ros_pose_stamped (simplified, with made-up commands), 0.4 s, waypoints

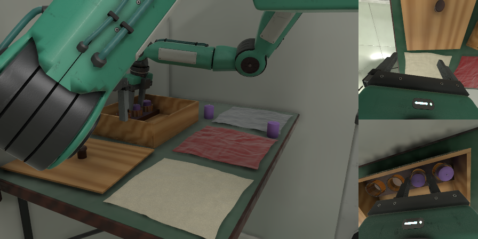R 670 -176 62, 18 0 -98, 1 -100 0, 46. L 407 217 151, 0 0 -100, 0 -100 0, 110. Base. Camera -95 666 371, 53 -79 -31, -83 -56 1
right_pose: {position: {x: 0.6697, y: -0.1764, z: 0.0616}, orientation: {x: -0.996, y: -0.005, z: -0.091, w: 0.001}}
right_gripper: {position: 0.0461}
left_pose: {position: {x: 0.4065, y: 0.2166, z: 0.1513}, orientation: {x: 1.000, y: 0.000, z: -0.001, w: 0.001}}
left_gripper: {position: 0.1100}
base: {forward: 0.0000, left: 0.0000, turn_left: 0.000}

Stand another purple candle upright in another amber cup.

right_pose: {position: {x: 0.6552, y: -0.1814, z: 0.1059}, orientation: {x: -0.996, y: -0.009, z: -0.091, w: 0.001}}
left_pose: {position: {x: 0.4066, y: 0.2168, z: 0.1512}, orientation: {x: 1.000, y: 0.000, z: -0.001, w: 0.001}}
base: {forward: 0.0001, left: 0.0002, turn_left: 0.000}
